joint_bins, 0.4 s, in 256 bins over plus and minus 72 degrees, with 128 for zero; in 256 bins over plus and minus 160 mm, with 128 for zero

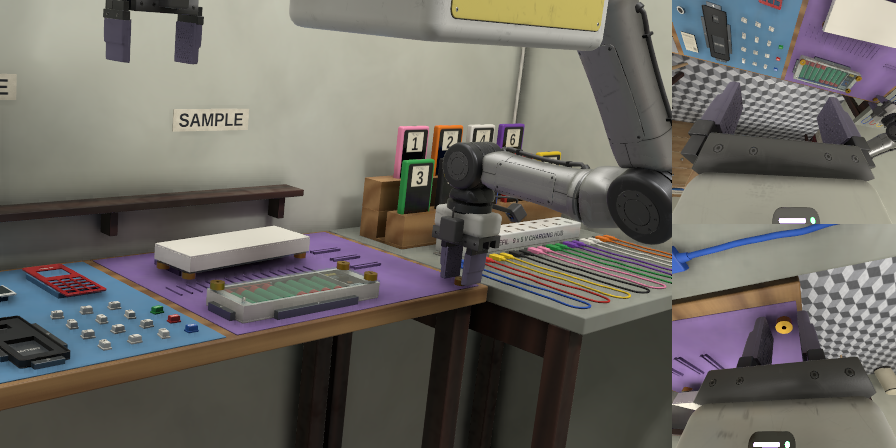R joints -25 20 17 111 25 -91 87, 242 -428 19, 0 0 -100, -100 8 0, 33. L joints 75 26 -79 116 80 -100 88, 420 51 333, 0 0 -100, 0 -100 0, 94. Torso joints 487. Base. Camera -563 778 405, 65 -73 -22, -73 -68 9

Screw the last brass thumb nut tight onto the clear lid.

128 128 128 127 129 128 127 0 128 128 128 128 128 128 128 255 128 128 128 128
